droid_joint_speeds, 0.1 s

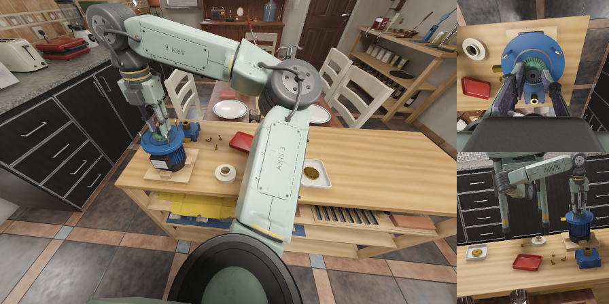R joints 21 116 -72 98 -61 102 89, 601 260 194, 0 0 -100, 8 100 0, 33. Torso joints 600. Base. Head 5 47. Camera 236 7 490, 68 6 -73, 9 -100 0

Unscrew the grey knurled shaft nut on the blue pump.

[-0.01, -0.04, 0.03, -0.01, -0.03, 0.03, 2.23, 0.72, -0.004, 0.000, 0.000, 0.00, 0.00, 0.00]
